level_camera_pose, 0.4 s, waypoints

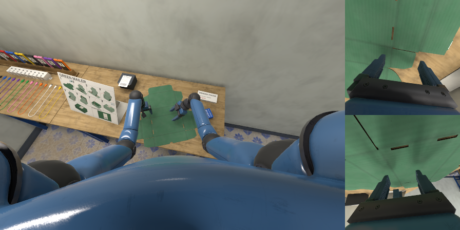R 3 838 412, -61 78 -13, 21 0 -98, 70. L -209 837 423, 3 100 0, -98 3 -21, 89. Base. Camera 879, 0 90 44, 100 0 0
R501710353439578487521500402070 L448709356503600500402503479089 B500500500

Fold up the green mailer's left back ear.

R497715353439579487521500402070 L448715356
